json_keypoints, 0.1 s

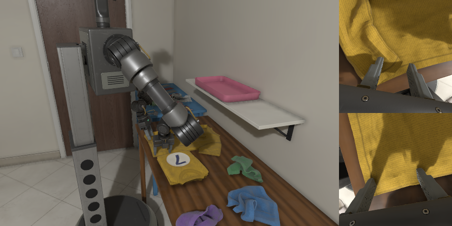R 287 -126 16, 6 30 -95, 98 -19 0, 75. L 284 50 33, 27 -20 -94, -61 -79 -1, 44. Base. Camera -160 -1109 699, 41 83 -38, 90 -44 1
{"right": {"points": [279.5, -162.4, 130.6, 240.2, -116.7, 16.5, 333.1, -135.2, 16.4]}, "left": {"points": [252.0, 74.3, 145.9, 264.7, 24.7, 32.8, 303.9, 75.5, 33.1]}, "base": [0.0, 0.0, 0.000]}

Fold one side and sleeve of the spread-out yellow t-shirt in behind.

{"right": {"points": [280.0, -162.6, 128.7, 240.5, -117.3, 14.6, 333.4, -135.7, 14.4]}, "left": {"points": [252.4, 74.4, 141.5, 265.6, 24.0, 28.7, 304.8, 74.9, 28.9]}}
